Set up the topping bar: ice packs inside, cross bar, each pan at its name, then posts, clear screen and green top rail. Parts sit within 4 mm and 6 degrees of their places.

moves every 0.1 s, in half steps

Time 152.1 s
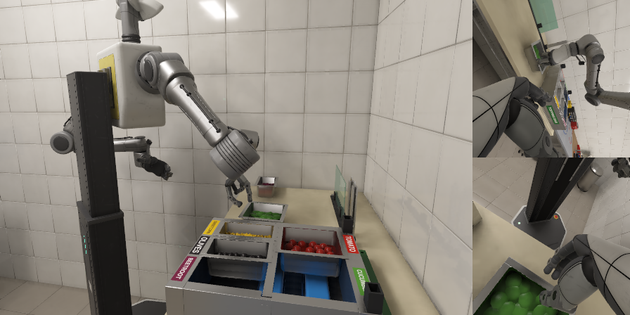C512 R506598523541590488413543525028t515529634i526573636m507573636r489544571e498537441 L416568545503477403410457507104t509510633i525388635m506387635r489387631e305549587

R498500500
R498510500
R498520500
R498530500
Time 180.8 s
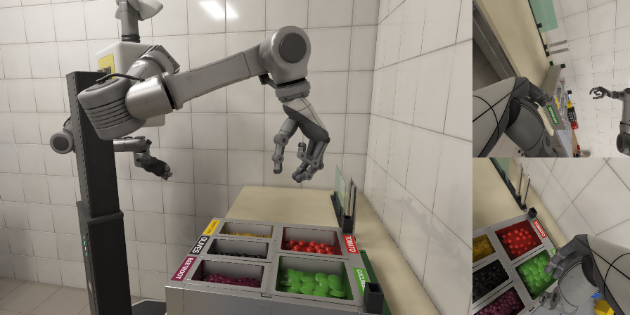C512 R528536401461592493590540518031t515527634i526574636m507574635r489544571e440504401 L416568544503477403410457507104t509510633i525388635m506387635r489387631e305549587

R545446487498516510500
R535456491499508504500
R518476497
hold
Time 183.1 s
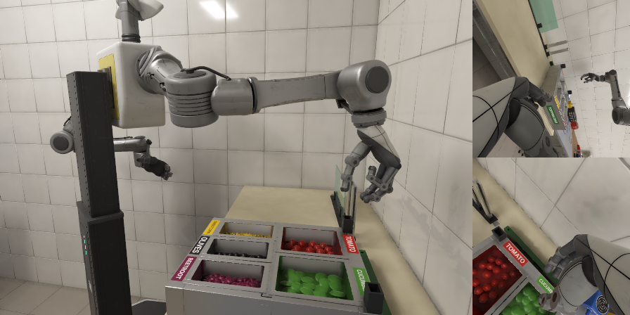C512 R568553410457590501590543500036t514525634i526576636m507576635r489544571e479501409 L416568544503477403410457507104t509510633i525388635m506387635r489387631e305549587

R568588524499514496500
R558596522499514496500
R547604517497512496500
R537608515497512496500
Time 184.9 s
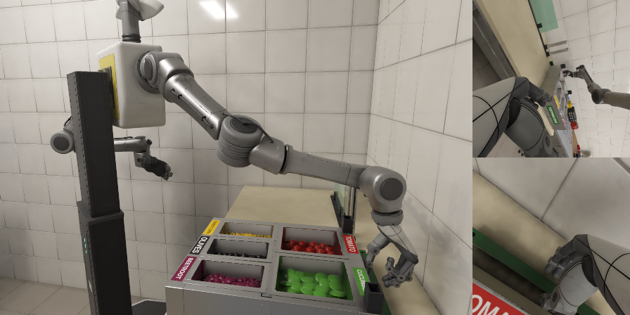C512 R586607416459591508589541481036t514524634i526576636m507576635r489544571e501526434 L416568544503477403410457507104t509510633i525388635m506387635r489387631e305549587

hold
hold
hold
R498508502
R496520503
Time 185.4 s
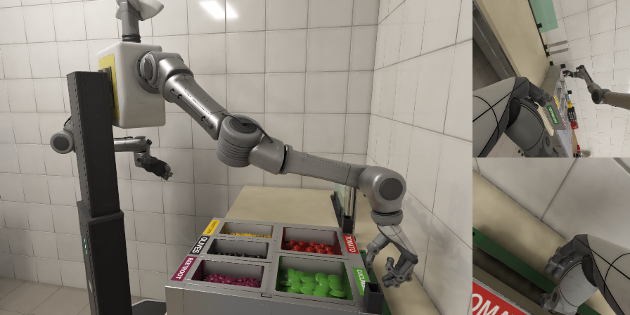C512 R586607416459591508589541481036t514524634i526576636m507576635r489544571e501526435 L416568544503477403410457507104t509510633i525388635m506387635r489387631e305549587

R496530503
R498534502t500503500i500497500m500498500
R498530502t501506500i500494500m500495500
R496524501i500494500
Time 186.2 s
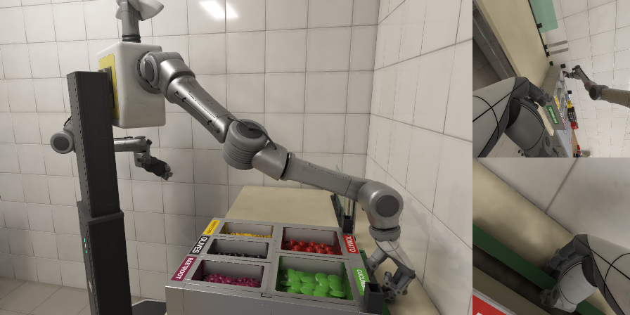C512 R585616416459591508589541481024t515529635i526570636m507569636r489544571e504529441 L416568545503477403410457507104t509510633i525388635m506387635r489387631e305549587

R496500501t501511497i499494498m499497498r500500499
Rt502520495i499490497m499493497r500500497
Rt503525492i498488496m499490496
Rt502523492r500500497
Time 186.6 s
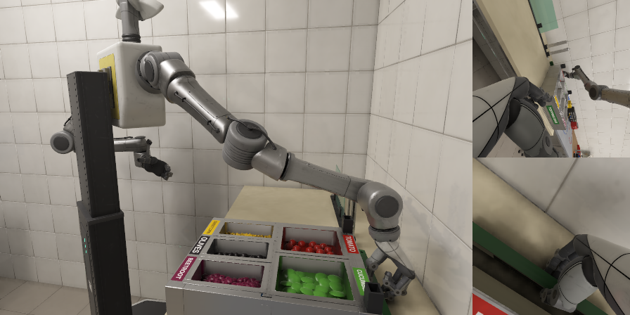C512 R585616416459591508589541481019t516533634i526567635m506568635r489544569e504530441 L416568544503477403410457507104t509510633i525388635m506387635r489387631e305549587

Rt502522492i498488496r500500497
Rt502521493r500500497
R498496502t501521493r500500497
R498480502t501521493r500501497
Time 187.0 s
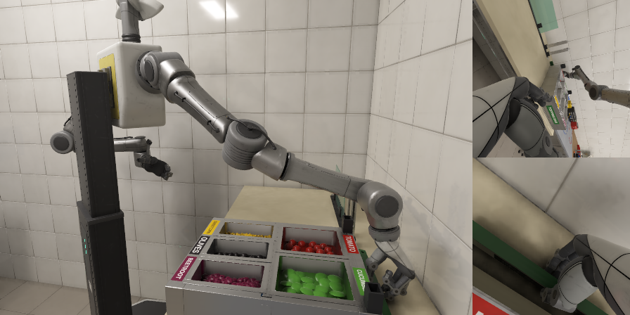C512 R585616416459591508589541481018t516533634i526568635m506568635r489544565e504530441 L416568544503477403410457507104t509510633i525388635m506387635r489387631e305549587

R498458502t501521493r500501497
R496428501t501521493m500490496r500501497
R494404503t501521493
R495388505t501521493r500501498
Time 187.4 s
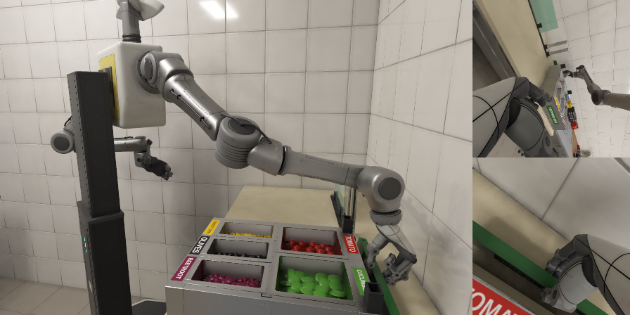C512 R585604417460591508589541481018t516533634i526568635m507568635r489545562e498526432 L416568544503477403410457507104t509510633i525388635m506387635r489387631e305549587

R497384507t501521493e481446450
R498382510t501521493r500502499
R496382517t500521493
R493384523t500521493
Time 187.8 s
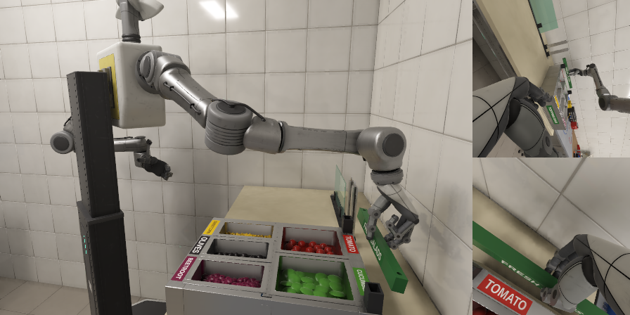C512 R585581419460591508589541481018t516533634i526568635m507568635r489547560e494515422 L416568544503477403410457507104t509510633i525388635m506387635r489387631e305549587

R490386528t500520493
R489388538t500520493
R487394548t500520493
R482410567t500520493
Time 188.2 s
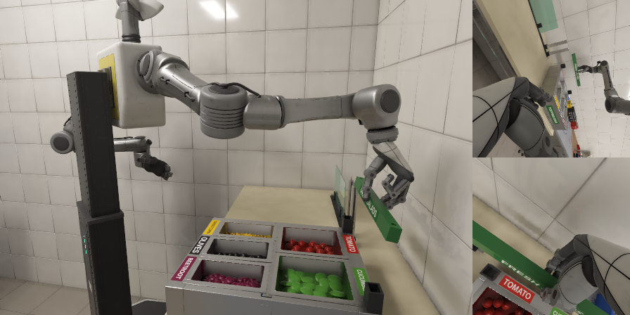C512 R583559426460591508589541481018t516534633i526568635m507568635r489547560e492506417 L416568544503477403410457507104t509510633i525388635m506387635r489387631e305549587

R476430582t500520493
R474458597t500520494
R471484605t500520494
R471512607t500520494
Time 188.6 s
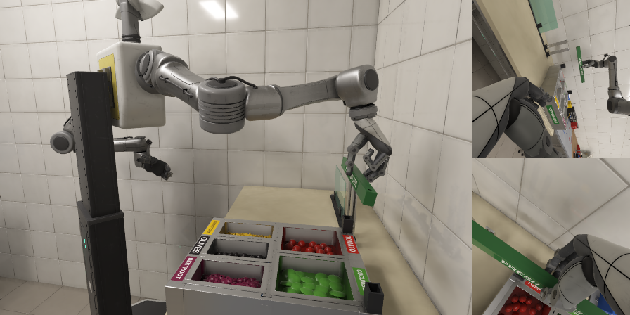C512 R578550442460591507589541481018t516533634i526568635m507568635r489547560e492505416 L416568544503477403410457507104t509510633i525388635m506387635r489387631e305549587

R471528607t500520493e508522513
R473538605t500520493
R472544601t499520493
R472548601t499520493
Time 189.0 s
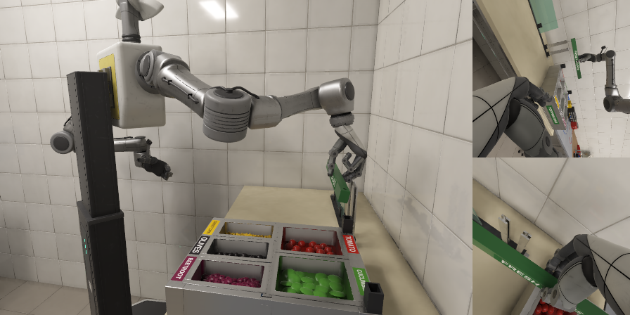C512 R572558466459591507589541481018t516534634i526568635m507568635r489547560e494510420 L416568544503477403410457507104t509510633i525388635m506387635r489387631e305549587

R472548599t499520494m499490495
R472548597t499520494
R472550597t499520494
R472552597t499520493
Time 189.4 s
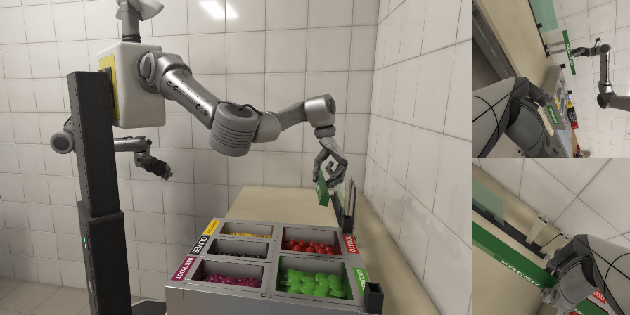C512 R567569486459591508589541481018t516533634i526568635m506568635r489547560e498520427 L416568544503477403410457507104t509510633i525388635m506387635r489387631e305549587

R472554595t499520493
R471556593t499520493m500490496
R473560591t499520494
R474564587t499520494
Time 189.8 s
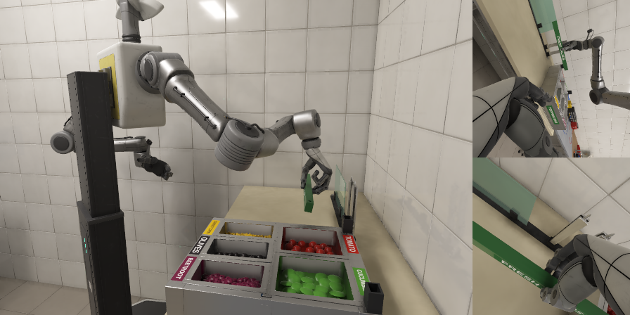C512 R562581505459591508589542481018t516533634i526568635m507568635r489547560e501531438 L416568545503477403410457507104t509510633i525388635m506387635r489387631e305549587

R476570582t498520493
R479576574t498520493
R479582564t498520493
R484578545t498520493
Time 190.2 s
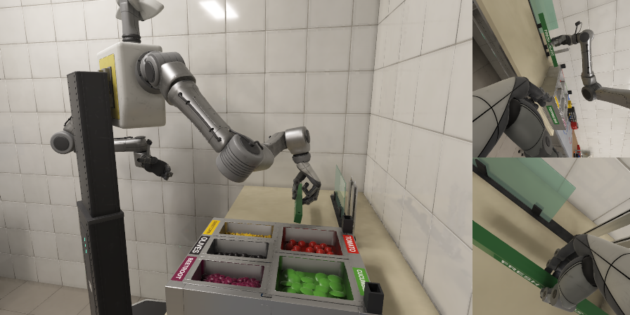C512 R558597521459591508589542481018t516533634i526568635m507568635r489547560e501542450 L416568545503477403410457507104t509510633i525388635m506387635r489387631e305549587

R490568526t498520493
R494548511t498520493
R496528503t498520493
R498510498t498520493
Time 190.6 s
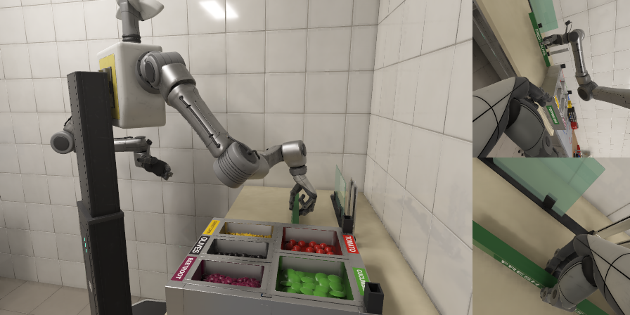C512 R557608524459591508589542481018t516534634i526568635m507568635r489547560e499547455 L416568545503477403410457507104t509510633i525388635m506387635r489387631e305549587

R498502500t498520493
Rt498520494
Rt498519494
R498498500500500498500t497519494
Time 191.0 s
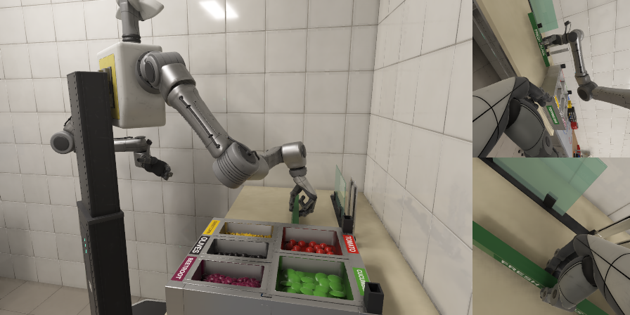C512 R557609525459591508589542481018t516533634i526568635m507568635r489547560e499547455 L416568545503477403410457507104t509510633i525388635m506387635r489387631e305549587

R496506501499500492500t497520493
R496516499498500486500t497520493
R496524501497500480500t497520493
R496526501495500481500t497520493
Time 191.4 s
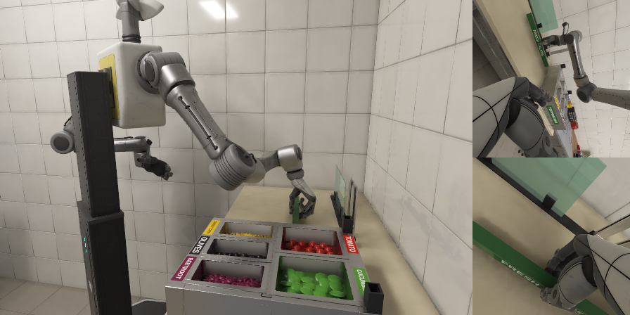C512 R557612524467594507592533481018t516533634i526568635m507568635r489547560e496549455 L416568545503477403410457507104t509510633i525388635m506387635r489387631e305549587

R494524501495500482500t497519494
R498514500496500486500t497519494
R496506501t497519494
R498500500t497520493
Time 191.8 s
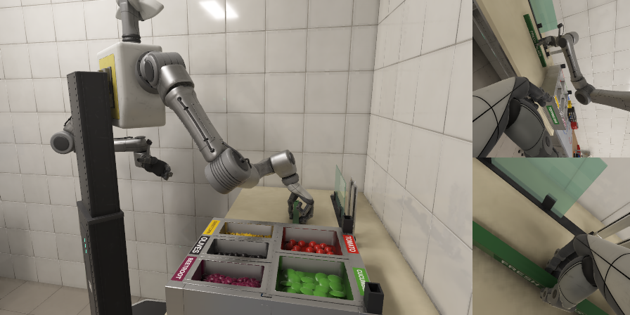C512 R557616524476597504595524480018t516533634i526568635m507568635r489547560e493551455 L416568545503477403410457507104t509510633i525388635m506387635r489387631e305549587

Rt497520493
Rt497520493
Rt497515495i499491497m500492496
Rt499505499i500497499m500497499
Rt500499500i500501500m500501500
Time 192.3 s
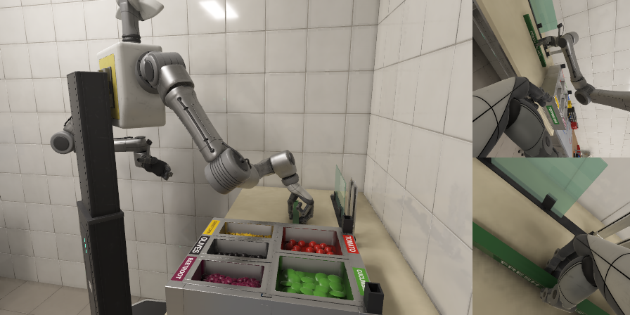C512 R557617524476597504595524480019t516533634i526568635m507568635r489547560e493551455 L416568545503477403410457507104t509510633i525388635m506387635r489387631e305549587

hold
Ri499501500m500501500
Rt500499500i500501500m500501500
Rt500498500i500503500m500503500
Rt499494500i500506500m500505500r500498503
Rm500505500r500497507
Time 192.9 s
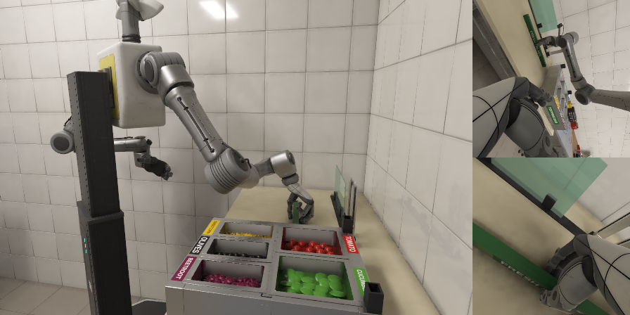C512 R557616524476597504595524480025t515530634i526571636m507571635r489547560e493551455 L416568545503477403410457507104t509510633i525388635m506387635r489387631e305549587

Rt499497500r500497507
Rr500499506
Rr500499504
Rr500500503
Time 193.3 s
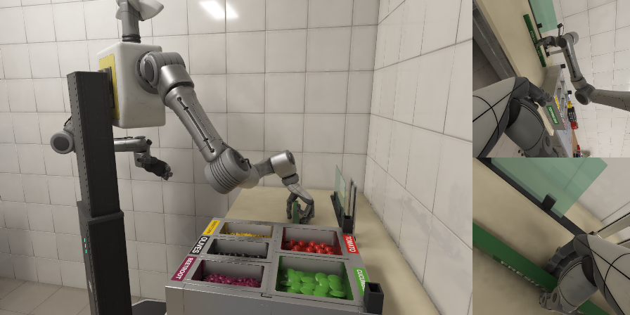C512 R557616524476597504595524480034t514526634i526576636m507576635r489544569e493551455 L416568545503477403410457507104t509510633i525388635m506387635r489387631e305549587

Rr500500502
R498496500
R498480500
R498464500e510486488
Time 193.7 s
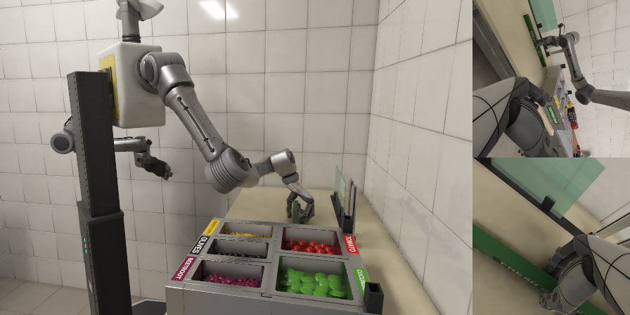C512 R557614524476597504595524480034t514526634i526576636m507576635r489544571e493551455 L416568545503477403410457507104t509510633i525388635m506387635r489387631e305549587

R498470498
R498486498
hold
hold
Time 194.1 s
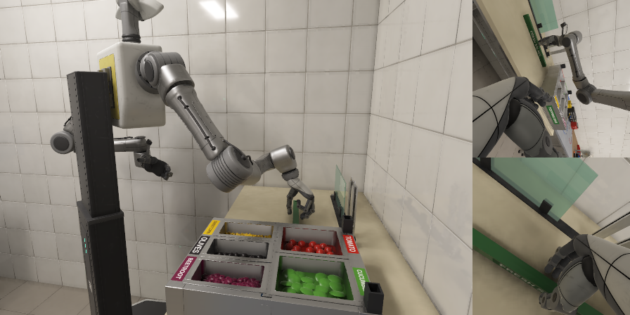C512 R557612524476597504595524480034t514526634i526576636m507576635r489544571e495549454 L416568545503477403410457507104t509510633i525388635m506387635r489387631e305549587

R498474500
R500448498i500499500
R503418495499500496500
R506400489499500494500
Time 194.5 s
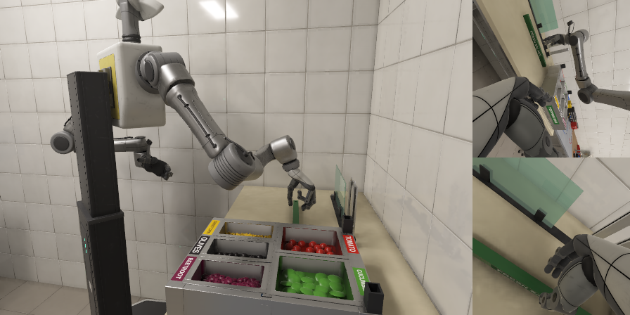C512 R558600524478597504595523480033t514526634i526575636m507576635r489544571e496547452 L416568545503477403410457507104t509510633i525388635m506387635r489387631e305549587

R515390480499500492500e524460472
R522392468499500492500e528452468
R532398459499500492500
R539406450497500490500
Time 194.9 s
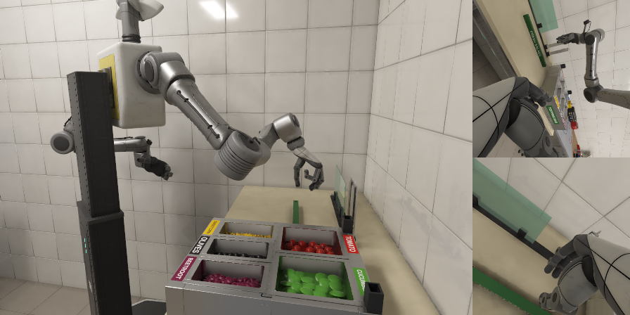C512 R564579516484599503597517480033t514526634i526575636m507576635r489544571e501538445 L416568545503477403410457507104t509510633i525388635m506387635r489387631e305549587

R548416440497500490500
R553424434499500490500
R556432427499500490500
R558436425497500490500
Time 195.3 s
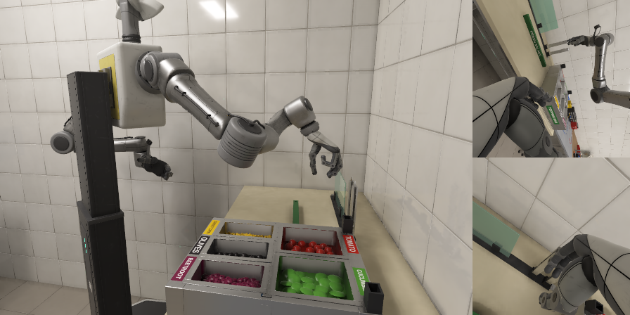C512 R576564502491600502597510480033t514526634i526575636m507576635r489544571e503528437 L416568545503477403410457507104t509510633i525388635m506387635r489387631e305549587

R560438424497500490500e502444461
R560446424499500490500
R556464429499500490500
R549488436499500490500
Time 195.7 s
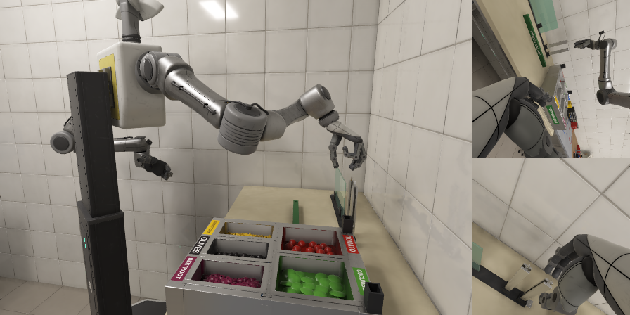C512 R589555487496600501598504480033t514526634i526575636m507576635r489544571e503518430 L416568544503477403410457507104t509510633i525388635m506387635r489387631e305549587

R537524452
R525550466499500494500
R512556482
R501542494
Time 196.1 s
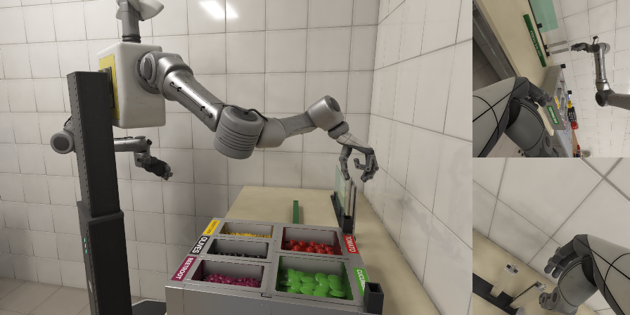C512 R594564481499600501598501480033t514526634i526575636m507576635r489544571e500520430 L416568544503477403410457507104t509510633i525388635m506387635r489387631e305549587

R496522503
hold
hold
hold
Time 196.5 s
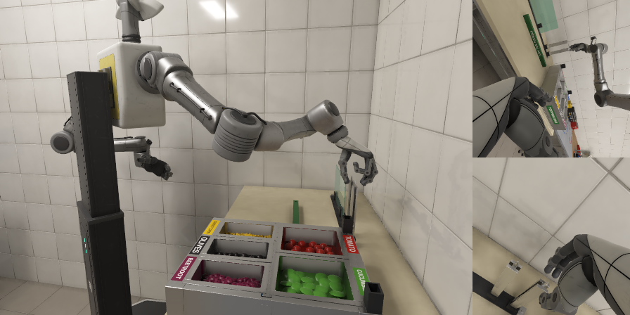C512 R594566481500600500598500480033t514526634i526575636m507576635r489544571e499522430 L416568545503477403410457507104t509510633i525388635m506387635r489387631e305549587

R498512498
R498528498500502500500
R496544501
R496550503t500501500i500498500m500498500e493520509
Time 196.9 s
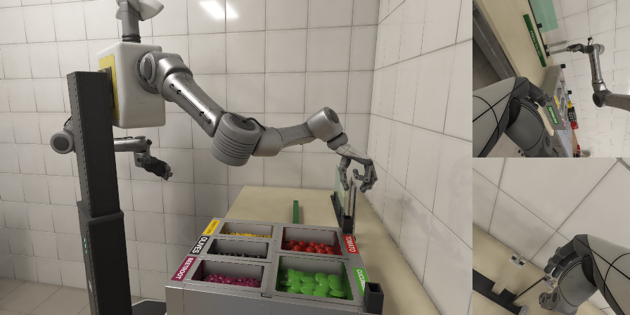C512 R594573481499600500598501479033t514526634i526575636m507576635r489544571e499525431 L416568544503477403410457507104t509510633i525388635m506387635r489387631e305549587

R496544501t501504500i500494500m500495500
R496534501
R496520501t501504500i500494500m500495500
R496508501t500503500i500494500m500495500
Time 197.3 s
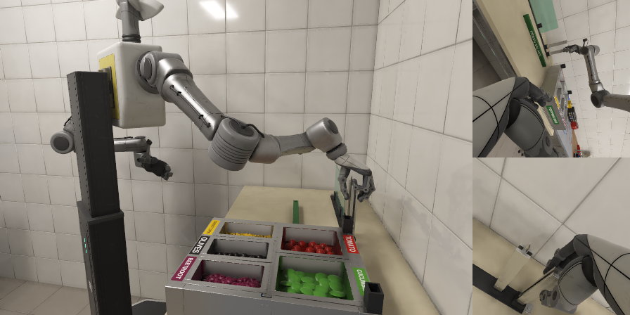C512 R594579481499600500598501479022t515530634i526568636m507570635r489544571e497528433 L416568544503477403410457507104t509510633i525388635m506387635r489387631e305549587

R498500500t500503500i500494500m500495500
Rt500503501i500494500m500495500
R498498500t501504500i500494500m500495500
Rt501504500i500494500m500495500
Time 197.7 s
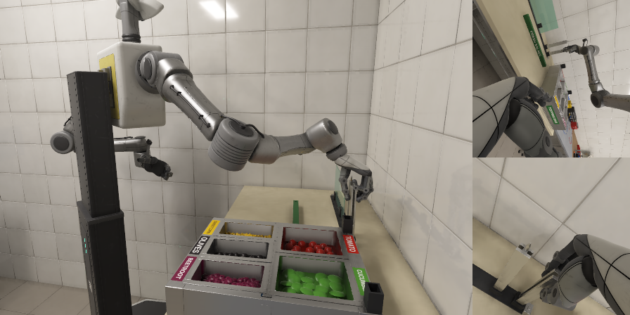C512 R594580481500600500598501479014t516533635i526562636m507563636r489544571e497528433 L416568545503477403410457507104t509510633i525388635m506387635r489387631e305549587

Rt500501500i500499500m500495500
Rt501506499i499495499m499498499
Rt502517495i498491497m499495497r500500498
Rt503526491i497487495m499491495r500500497
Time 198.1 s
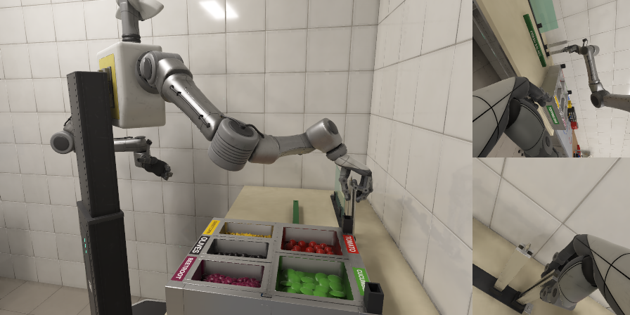C512 R594580481500600500598501479011t516533635i526560637m507562635r489544570e497528433 L416568545503477403410457507104t509510633i525388635m506387635r489387631e305549587

Rt503528489i497486493m499489494r500500497
Rt503528490i496485494m499488495r500500497
R496496501t503527490m499488494r500500497
R496488501t503527490r500500497
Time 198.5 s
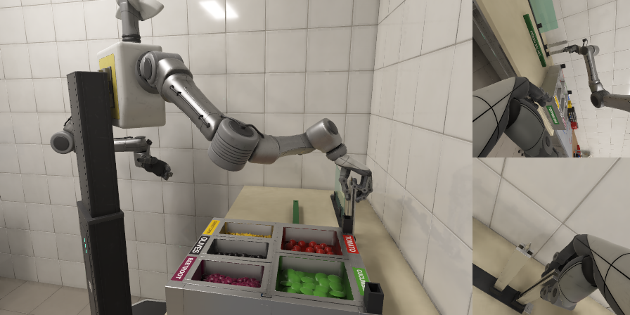C512 R594580481500600500598501479010t516534634i526560636m506561635r489544566e497528433 L416568545503477403410457507104t509510633i525388635m506387635r489387631e305549587

R498478500t503527490i497484493r500501497
R498462500t503527490r500501497
R498448500t502527490r500501497
R496426499t502527490i496485494r500501497
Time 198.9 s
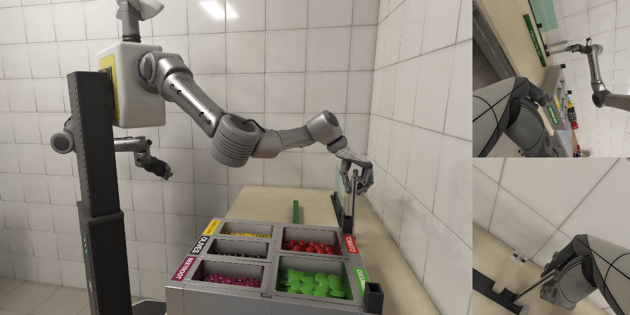C512 R594572481500600500598500479010t516534634i527560636m506561635r489545562e498526431 L416568544503477403410457507104t509510633i525388635m506387635r489387631e305549587

R495406495t502527490
R494392485t502527490r500501499
R490392473t502527490r500501499e505434467
R483396456t502527490m500489495
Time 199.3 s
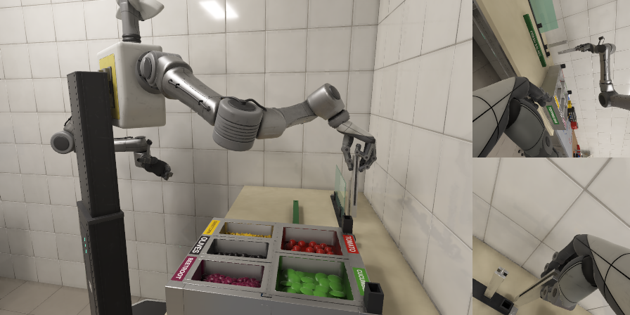C512 R593551477500600500598500479010t516534634i527560636m506561635r489546560e500515426 L416568545503477403410457507104t509510633i525388635m506387635r489387631e305549587

R479406440t502527490
R474422423t502527490
R471440411t502527490
R469456401t502527490
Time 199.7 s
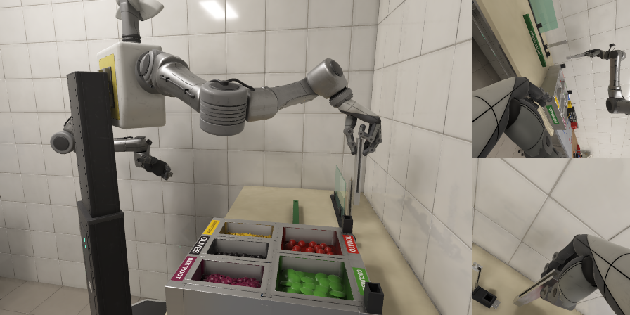C512 R588537460500600501598500479010t516534634i527560636m507562635r489546560e492505417 L416568544503477403410457507104t509510633i525388635m506387635r489387631e305549587

R466470396t502527490
R466482394t502527490
R466490394t502527490
R466496394t502527490
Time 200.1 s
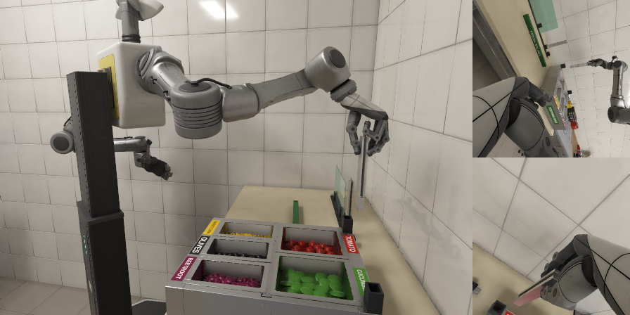C512 R581534438500600501598500479010t516534634i527560636m507562635r489546560e479506410 L416568544503477403410457507104t509510633i525388635m506387635r489387631e305549587

R466500392t502527490
R466502394498500500500t502527490
R466502394t502527490
R466502394t502527490
